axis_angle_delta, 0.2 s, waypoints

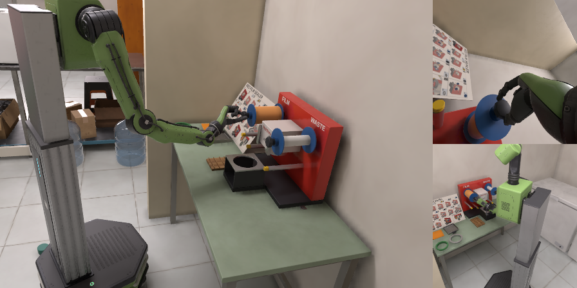R 614 -329 266, 92 -38 0, 28 68 68, 11, tips -2 28 125, 32 63 125, 7 45 70, -10 42 62. Base. Camera -342 -1272 775, 59 68 -44, 78 -62 8

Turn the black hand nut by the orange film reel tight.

position: 0.0 0.0 0.0; rotation: -0.62 0.50 0.61 0.1; gripper: 0.0; thumb: 1.5 1.2 -0.1; index: -0.9 -1.4 -0.5; middle: 0.0 0.0 -0.1; ring: 0.0 0.0 0.0
base: 0.0 0.0 0.0
